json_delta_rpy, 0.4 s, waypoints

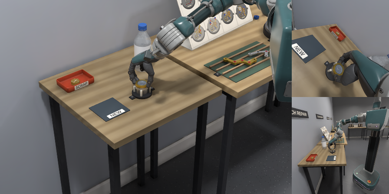R 493 -287 49, 0 0 -100, 89 -46 -1, 38, tips 15 21 124, 24 74 125, 6 74 125, -10 43 56, -22 41 51. Base. Camera 275 1134 946, 12 -82 -56, -99 -14 -1

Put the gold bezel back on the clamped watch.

{"arm": {"position": {"x": 1.1, "y": 0.1, "z": -1.3}, "rotation": {"roll": -0.9, "pitch": -0.1, "yaw": -53.3}, "grip": 0.24, "thumb": {"thumb_x": 1.9, "thumb_y": 13.8, "thumb_z": -2.5}, "index": {"index_x": -0.8, "index_y": -7.4, "index_z": -1.2}, "middle": {"middle_x": -0.1, "middle_y": -6.9, "middle_z": -1.4}, "ring": {"ring_x": -0.2, "ring_y": -0.5, "ring_z": -0.4}, "little": {"little_x": 0.4, "little_y": 0.0, "little_z": 0.0}}}
